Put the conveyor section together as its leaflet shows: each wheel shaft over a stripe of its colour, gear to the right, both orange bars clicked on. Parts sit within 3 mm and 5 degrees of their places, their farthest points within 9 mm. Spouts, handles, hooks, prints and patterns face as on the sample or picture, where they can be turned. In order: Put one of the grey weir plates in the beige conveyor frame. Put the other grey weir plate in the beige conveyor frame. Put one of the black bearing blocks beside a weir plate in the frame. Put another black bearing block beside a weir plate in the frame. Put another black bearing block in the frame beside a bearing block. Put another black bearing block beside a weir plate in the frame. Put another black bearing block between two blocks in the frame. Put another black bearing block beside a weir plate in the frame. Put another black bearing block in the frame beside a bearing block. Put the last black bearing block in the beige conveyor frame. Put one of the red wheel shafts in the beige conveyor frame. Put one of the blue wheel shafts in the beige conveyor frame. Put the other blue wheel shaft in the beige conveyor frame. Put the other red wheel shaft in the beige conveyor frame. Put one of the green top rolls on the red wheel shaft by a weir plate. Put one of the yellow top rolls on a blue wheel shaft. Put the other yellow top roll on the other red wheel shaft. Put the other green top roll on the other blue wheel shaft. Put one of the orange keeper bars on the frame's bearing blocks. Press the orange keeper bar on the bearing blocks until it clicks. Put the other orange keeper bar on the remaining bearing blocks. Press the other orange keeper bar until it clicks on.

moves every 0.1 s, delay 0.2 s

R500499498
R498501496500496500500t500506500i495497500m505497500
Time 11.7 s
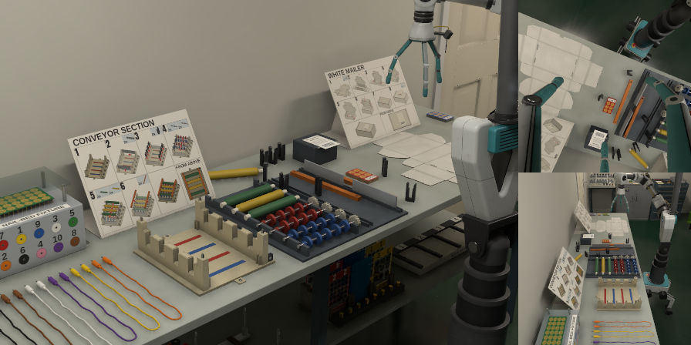C523 R628670834500600500416500446175t500404700i583548700m417548700e715613823

R496504494500489500500t500512500i490494500m510494500
R492509490500479500500t500512500i490494500m510494500
R488513485500469500500t500511500i491495500m509495500
R485517482500461500500t500511500i490495500m510495500
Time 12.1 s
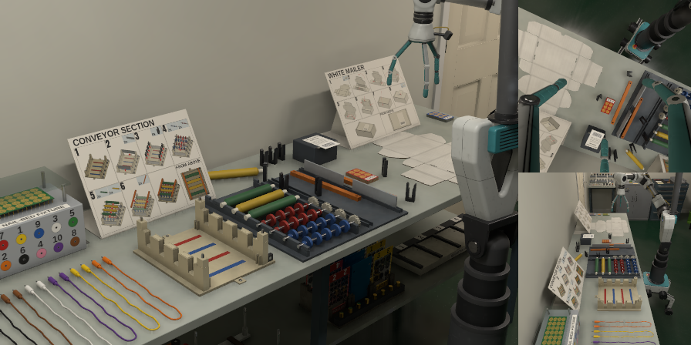C523 R627671833500600500420500440160t500413700i575543700m425543700e715613823

R484519480500455500500t500511500i490495500m510495500
R484520479500452500500t500511500i491495500m509495500e487512510
R483520478500451500500t500511500i491494500m509494500e486512510
R483520478500451500500t500511500i491494500m509494500e485512510
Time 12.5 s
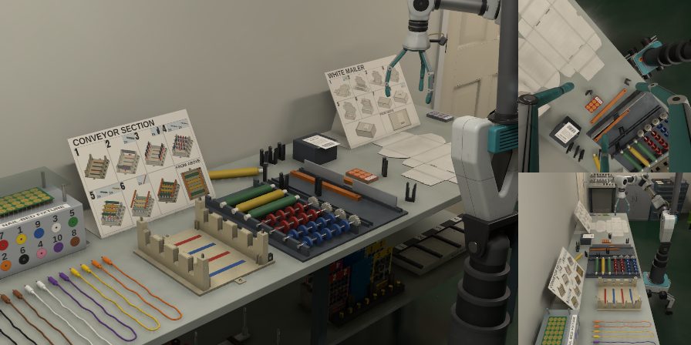C523 R623677828500600500453500412133t500427700i563537700m437537700e711616826

R483521478500451500500t500511500i490494500m510494500e485513510
R484520479500451500500t500511500i490495500m510494500
R484520480500451500500t500511500i490494500m510494500
R484520479500451500500t500511500i490494500m510494500
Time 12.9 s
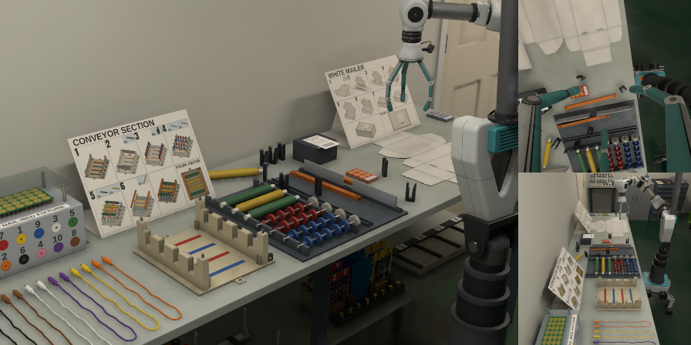C523 R617684821501600500507500400105t500442700i552530700m448530700e706620829

R483521478500451500500t500512500i490494500m510494500
R482522477500450500500t500512500i490494500m510494500
R481523476499451501500t500512500i490494500m511494500e477517508
R480524476499451501500t500512500i489494500m511494500e477516507
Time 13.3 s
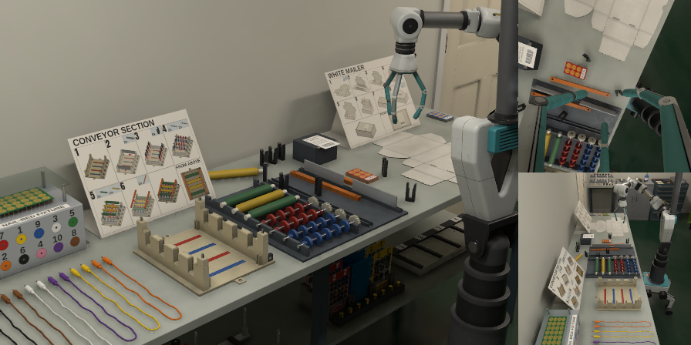C523 R612691815501600500559500419076t500457700i539522700m461522700e699624832

R481524476500451500500t500513500i489494500m511494500e475516506
R481524476500450500500t500513500i489494500m511494500e474518506
R481524476500450500500t500506500i489494500m511494500e474518505
R481524476500451501500t500506500i495497500m505497500e474519504
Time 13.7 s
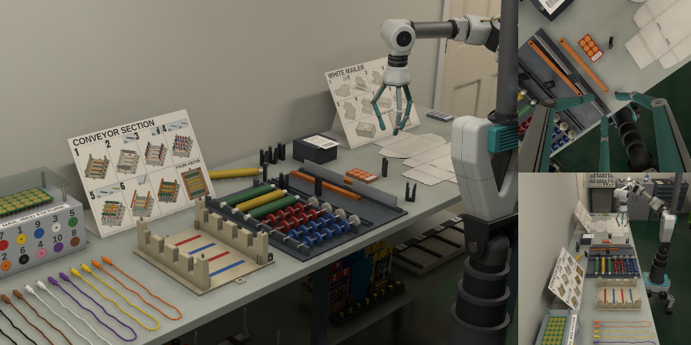C523 R606699808501600500593499462044t500473700i526515700m474515700e691629835

R481523476500451501500i495497500m504498500e476519504
R483524478500451500500t500510497i490494496m510494496e476519503
R484526479500452500500t500502499i498499499m502499499
R486529483500457500500t500498500i501501500m499500500
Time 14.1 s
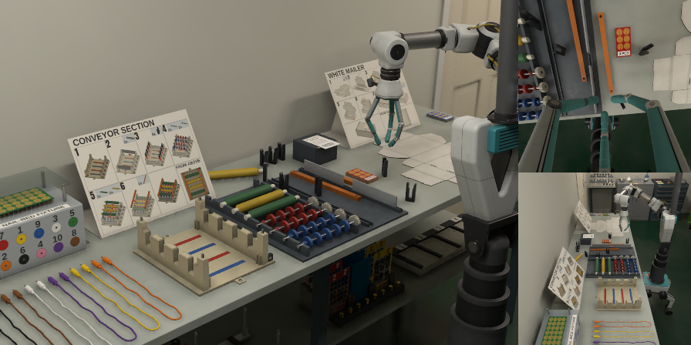C523 R599707801500600500598500517026t500481700i517510700m483510700e681634836

R489531486499465500500
R492536489499476500500t500498501m498501501
R495543492500487500500
R497546494
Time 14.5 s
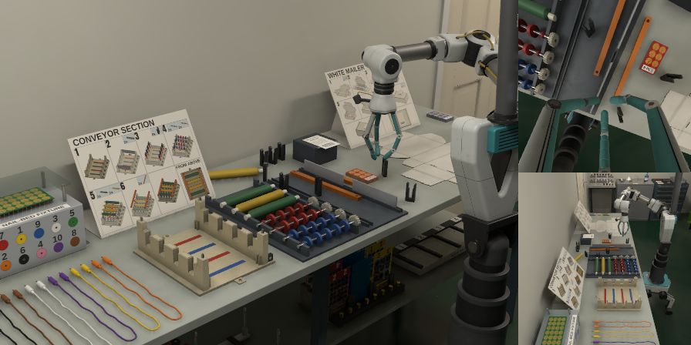C523 R595717796501600500580499560024t500481699i516509699m484509699e673641837

R498544496500498501500
R499533497
R500519498
hold
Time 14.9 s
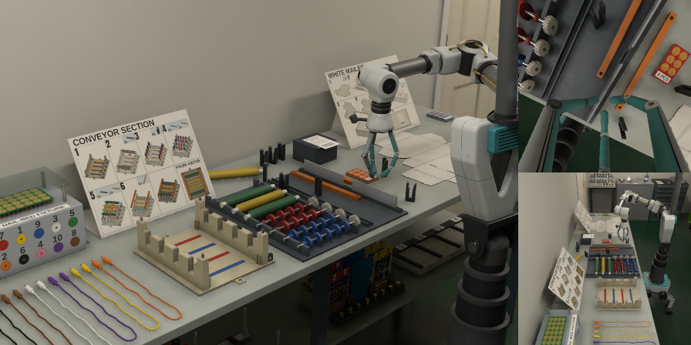C523 R594731794500600500575500566024t500481700i516510699m484509699e670649838

hold
hold
hold
hold
hold
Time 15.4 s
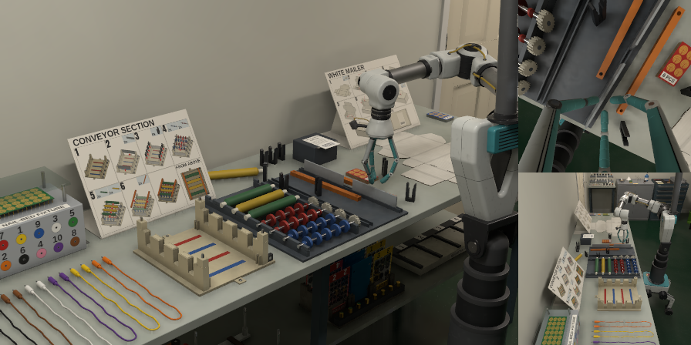C523 R594735794500600500575500566024t500481700i516510699m484509699e670652839

hold
hold
hold
R499499498
R499498497
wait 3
R500501499
R499509499e499503500
R499518500
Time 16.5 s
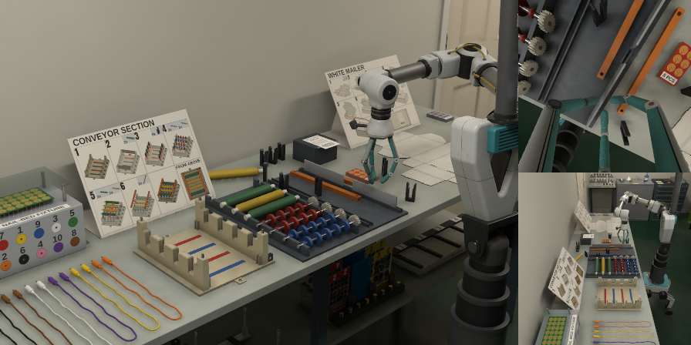C523 R594734794500600500575500566024t500481700i516510699m484509699e670652839

R499523500
R499523499
R500516499501500500500
hold
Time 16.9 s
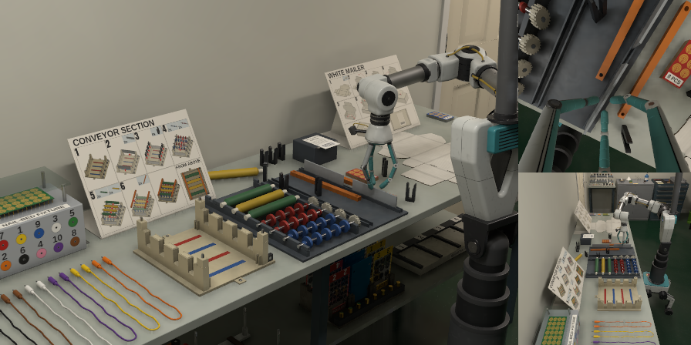C523 R593740794500600500575500566024t500481700i516510699m484509699e669653839

hold
hold
hold
Rt500505500i497498500m504498500
hold
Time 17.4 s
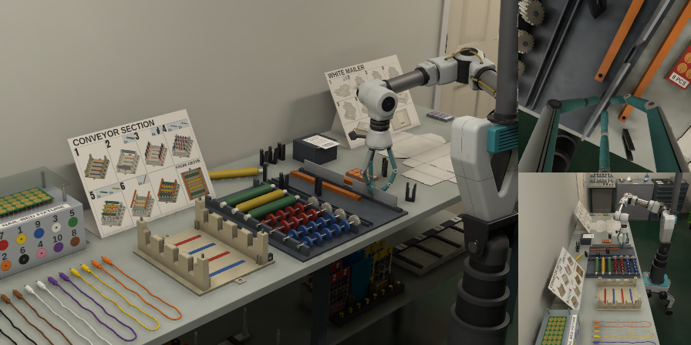C523 R594743794500600500575500566024t500481700i516510699m484509699e668655839

Rt500505500m504498500
Rt500505500i497498500m504498500
Rt500505500i497498500m504498500
Rt500505500i497498501m504498500
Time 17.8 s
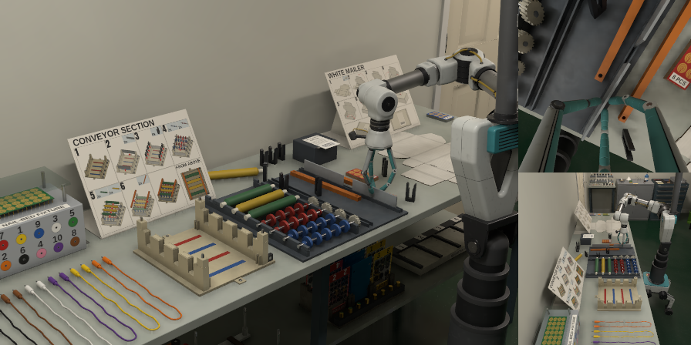C523 R594743794500600500575500566015t500487700i513508699m488507699e668655839

Rt500505500i497498501m504497500
Rt500500499i496498500m504497500
Ri500500499m505496500
Rt500500499m505496499
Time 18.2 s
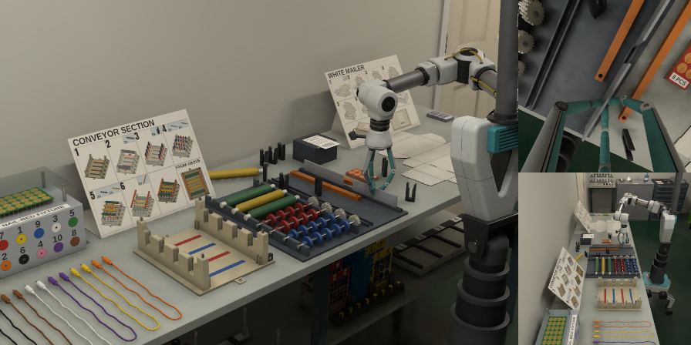C523 R593743794500600500575500566008t500491700i510506700m491506700e668655839

Rt500502499i498498499m502498499
Rt500506498i492495498m506495497
Rt500508498i491494497m507495496
Ri494496498
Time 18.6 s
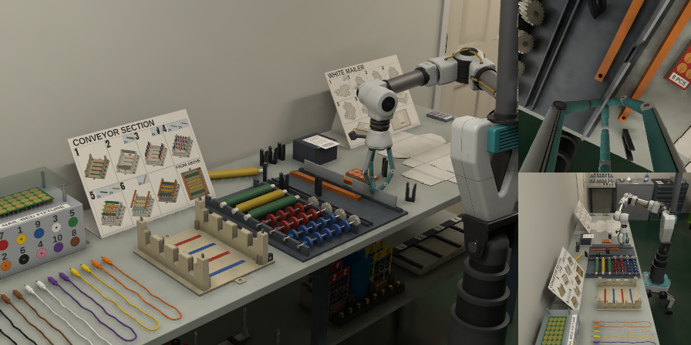C523 R594743794500600500575500566005t500489699i508505699m495504700e668655839

Rt500507498
Rm506494497
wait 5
Ri496495498m505494497
hold
hold
R499488499
R499475499
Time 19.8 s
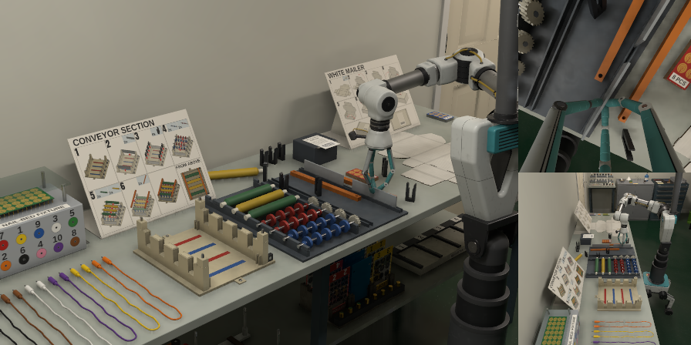C523 R594743794500600500575500566002t500490699i506504699m496504699e668655839

R499457498
R500445497500499500500
R497438494500495500500m504494498e504469494
R494439489500489500500
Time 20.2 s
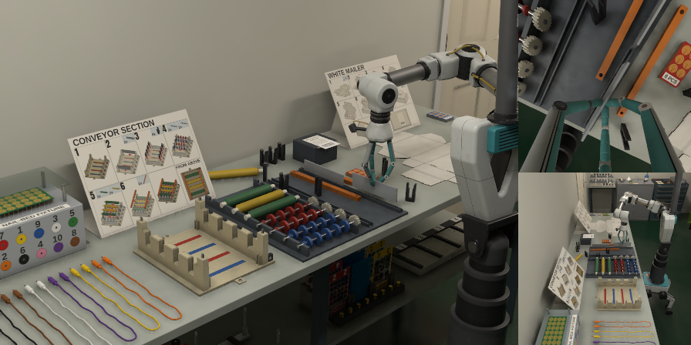C523 R593735794500600500575500566002t500490699i506504699m496504699e669652838

R488453480500478499500
R482470472500467499500i494496498m506495497
R477486465500459499500
R475495462500456500500
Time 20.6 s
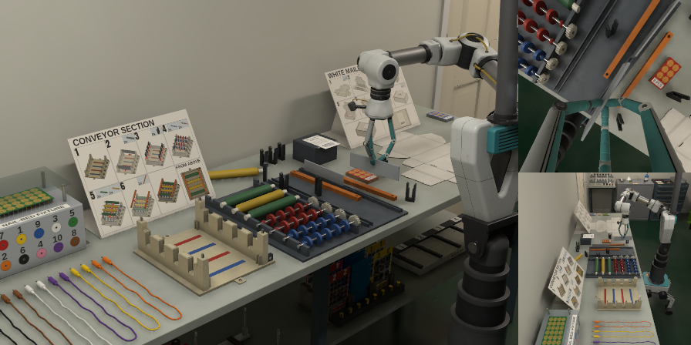C523 R591717791500600500564500577002t500490699i506504699m496504699e668643836

R475498461500455500500
R476499462500455500500e465506484
R477499464500454500500e465505482
R478499465500455500500e469506483
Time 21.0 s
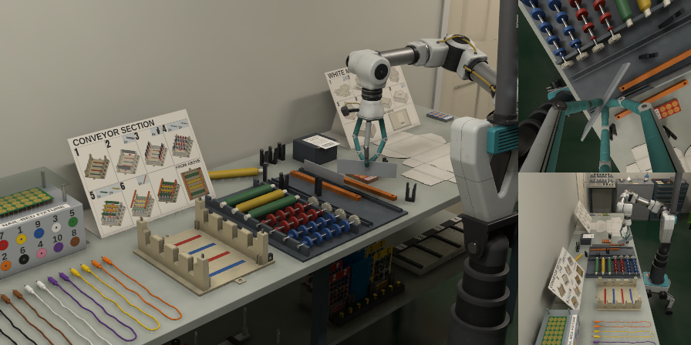C523 R583715779500600500520500598002t500490699i506504699m496504699e656643831

R479500467500457500500e470508483
R480499470500461500500e474506484
R484500475500468500500
R488499482500476500500
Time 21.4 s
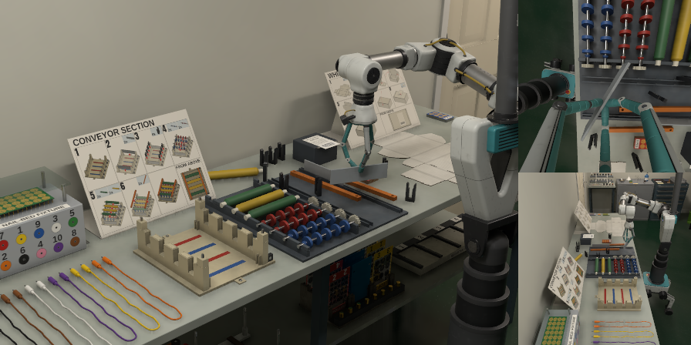C523 R575715768500600501470500595002t500490699i506504699m496504699e644645825

R493499488
R497499493500493501500
hold
hold
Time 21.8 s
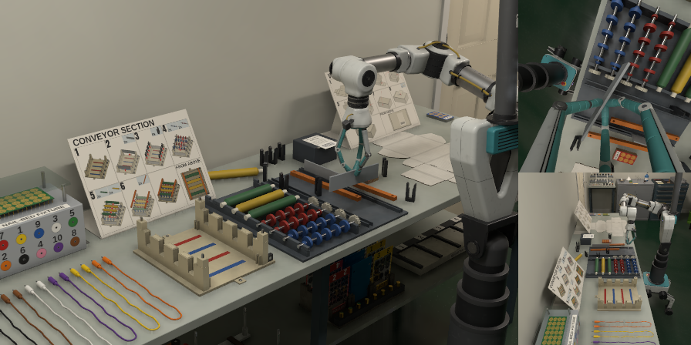C523 R572715763500600501447500585002t500490699i506504699m496504699e638646821

hold
hold
B500505501
R500499499500500499500 B499514503
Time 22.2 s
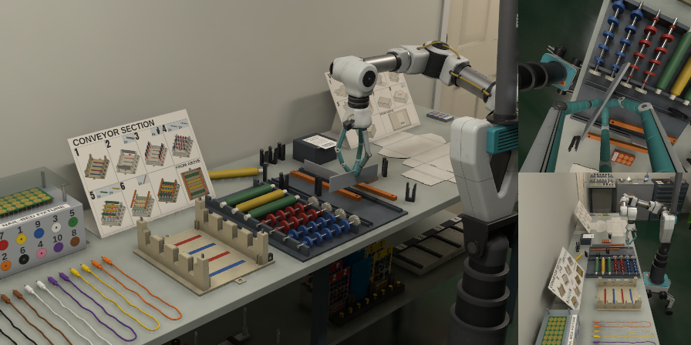C523 R572715762500600501446499584002t500490699i506504699m496504699e638646821

B498524505
B498534507
B497542508
B497549510
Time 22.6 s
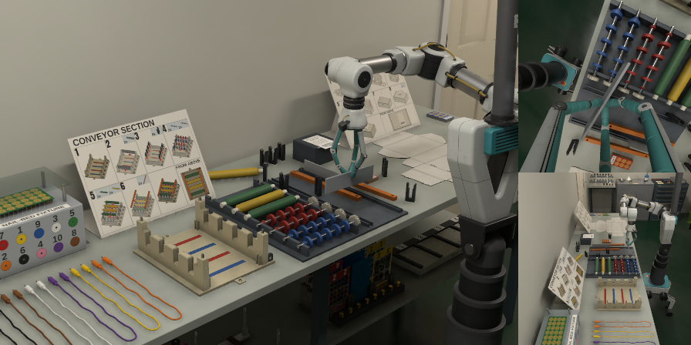C523 R566715758500600500445500583002t500490699i506504699m496504699e632646817

B496555512
B496560513
B495564513
B495566514
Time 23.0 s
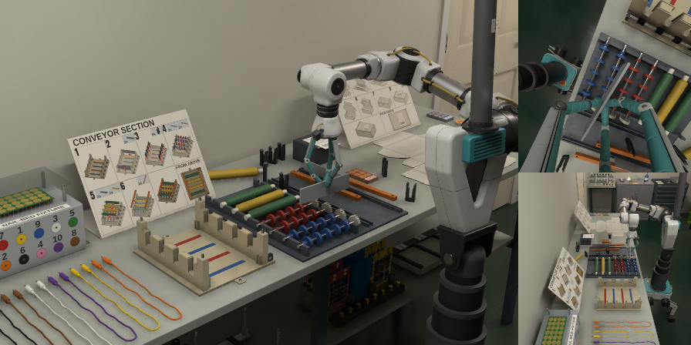C523 R546715740500600500442500581002t500490699i506504699m496504699e611646803

B495567515
B495567515
B495565514
B495562513
